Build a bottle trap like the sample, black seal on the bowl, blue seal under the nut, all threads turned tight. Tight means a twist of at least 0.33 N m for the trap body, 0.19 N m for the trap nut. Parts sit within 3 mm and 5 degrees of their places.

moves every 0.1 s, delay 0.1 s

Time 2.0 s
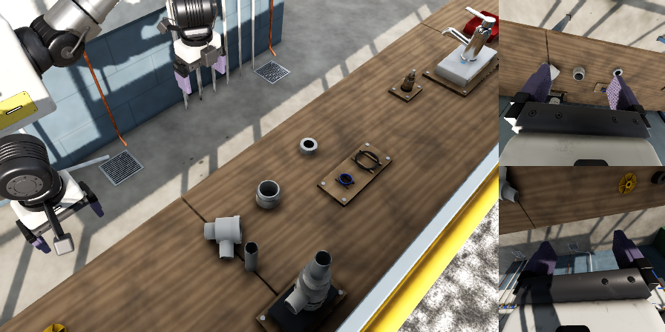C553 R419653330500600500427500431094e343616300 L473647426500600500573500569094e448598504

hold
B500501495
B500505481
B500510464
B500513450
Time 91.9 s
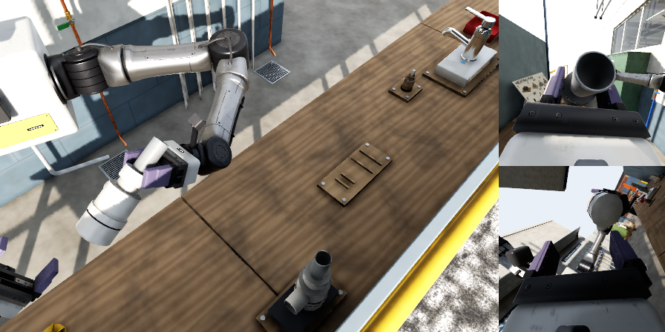C553 R406652316569454556559580492084e296654303 L452635350439451438426507567053e488652460

L555526529525469509500
L556530529527468507500
L556533530529468506500
L554535530530469505500
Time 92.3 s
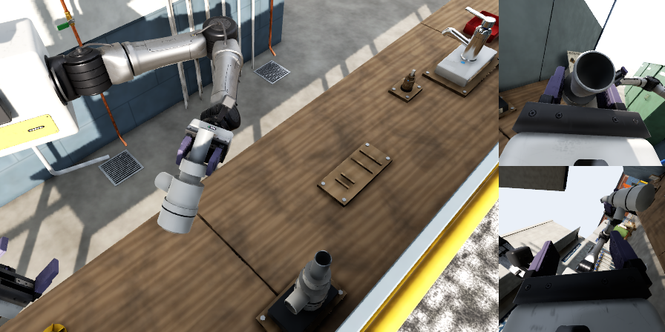C553 R406653316569454556559580492084e295655303 L477648363483477404405478522053e479660489

Re500500501 L552536530530471503500e486496523
L551538531530471501500
L550541531531471499500
L542543528528475498500
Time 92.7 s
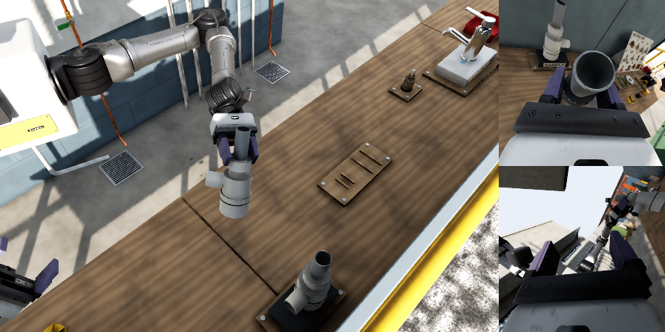C553 R406653316569454556559580492084e295654303 L499664377528522407409476467053e472660500

L533542522524480498500
L523538514518485498500
L513533507511491499500
L505525502505496500500
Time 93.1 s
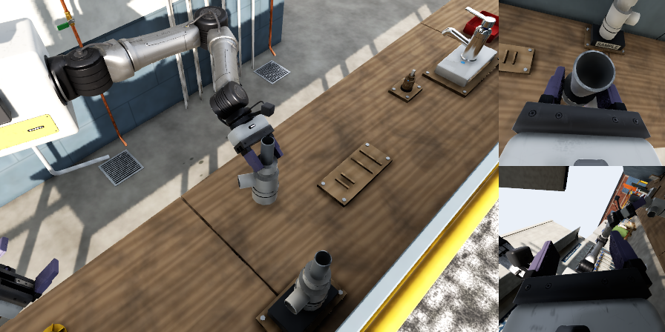C553 R406653316569454556559580492084e295655303 L514682388555551434425496434053e473659498

L501516500502499500500
L500509499
L501504499
L501501499500500500500
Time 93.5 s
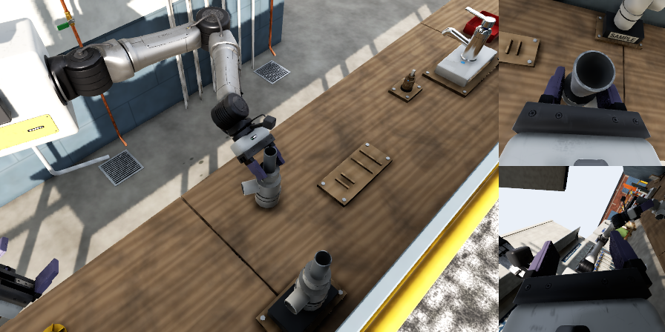C553 R406653316569454556559580492084e295655303 L515690388558554438427500432053e474659497

L500501500
hold
hold
L500502499500500500521
hold
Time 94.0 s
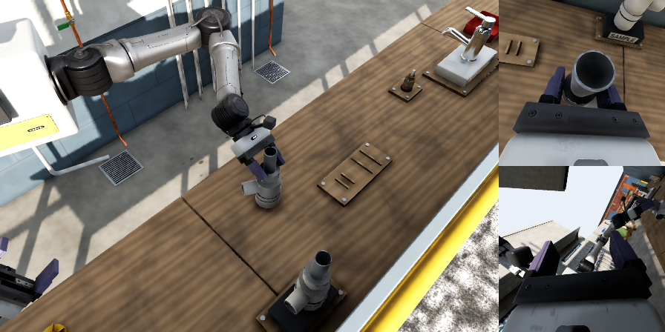C553 R406653316569454556559580492084e295655303 L516690388558553438427500432053e474659497

hold
hold
hold
hold
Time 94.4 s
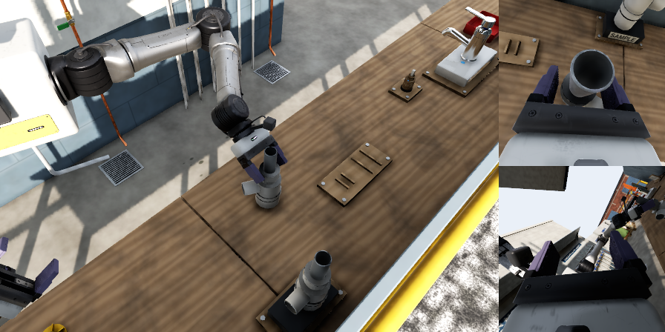C553 R406653316569454556559580492084e295655303 L516691388558554438427500432074e475659497

L500499501
L498497502
L495494505
L492490509
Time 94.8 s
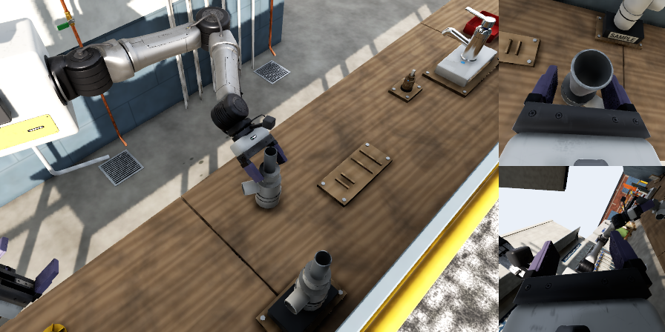C553 R406653316569454556559580492084e295655303 L515690389558554438427500432074e474659497

L488486513
L486483515
L485482515
L486483515
